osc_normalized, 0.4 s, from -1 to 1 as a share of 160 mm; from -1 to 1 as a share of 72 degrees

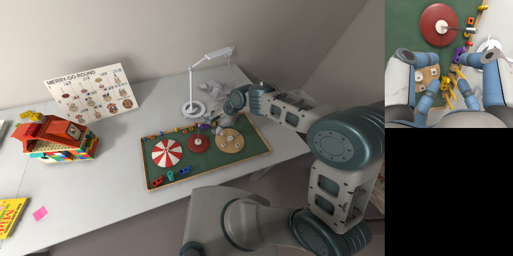R 468 122 931, 23 26 -94, 97 -5 22, 55, tips 0 -37 157, 37 0 157, 0 37 158, -37 0 157. Base. Head 8 55. Camera 11 173 1526, 57 8 -82, 14 -99 0

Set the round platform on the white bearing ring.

[0.106, -0.360, -0.317, 0.151, -0.160, 0.039, 0.32, 0.000, 0.000, 0.000, 0.000, 0.000, 0.000, 0.000, 0.000, 0.000, 0.000, 0.000, 0.000, 0.000, 0.000, 0.000, 0.000, 0.000]
